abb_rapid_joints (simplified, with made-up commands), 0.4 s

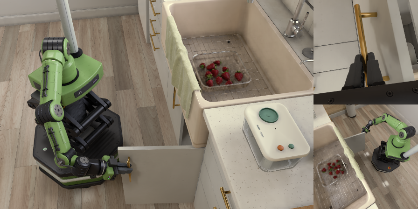R joints 53 98 26 53 -40 40 -82, 522 -143 550, 51 68 -52, -80 60 0, 12. Torso joints 21. Camera 1032 -670 1779, -38 55 -74, 82 57 1
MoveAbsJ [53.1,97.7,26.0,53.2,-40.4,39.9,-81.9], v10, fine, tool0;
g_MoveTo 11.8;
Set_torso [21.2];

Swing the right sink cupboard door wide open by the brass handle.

MoveAbsJ [51.2,106.2,37.0,33.6,-36.1,50.5,-79.2], v200, fine, tool0;
g_MoveTo 0.0;
